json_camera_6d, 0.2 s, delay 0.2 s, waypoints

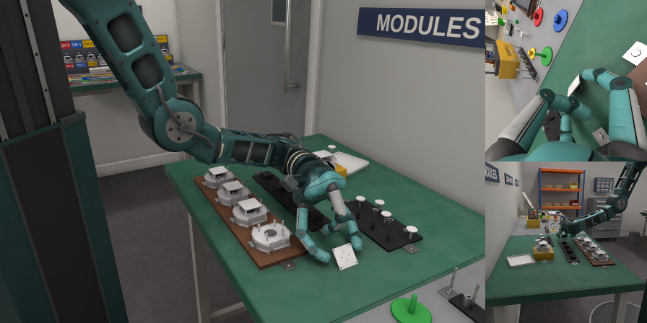R 177 145 615, 34 86 -38, -25 47 84, 55, tips 0 29 106, 33 19 152, -34 19 153. Base. Camera 429, -2 -91 -42
{"arm": {"position": [0.177, 0.145, 0.615], "rotation": [-0.908, 0.191, -0.373, -0.247, 0.474, 0.845], "gripper": 0.055, "thumb": [0.000, 0.029, 0.106], "index": [0.033, 0.019, 0.152], "middle": [-0.034, 0.019, 0.153]}, "base": [0.000, 0.000, 0.000]}

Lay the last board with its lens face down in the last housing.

{"arm": {"position": [0.179, 0.151, 0.611], "rotation": [-0.909, 0.186, -0.374, -0.388, -0.043, 0.921], "gripper": 0.054, "thumb": [0.000, 0.029, 0.106], "index": [0.033, 0.020, 0.152], "middle": [-0.033, 0.019, 0.153]}, "base": [-0.001, 0.000, 0.000]}
